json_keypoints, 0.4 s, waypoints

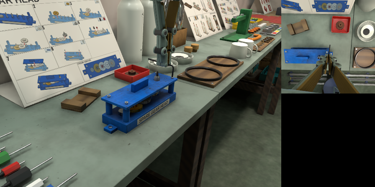R 826 174 119, -4 1 -100, -11 -99 -1, 3. Base. Camera 464 774 331, 53 -73 -42, -80 -60 4
{"arm": {"points": [831.3, 172.9, 238.7, 827.1, 185.3, 118.9, 824.7, 163.0, 118.8]}, "base": [0.0, 0.0, 0.000]}

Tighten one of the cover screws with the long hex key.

{"arm": {"points": [827.4, 164.1, 238.7, 826.8, 175.1, 118.8, 819.0, 156.2, 118.8]}}
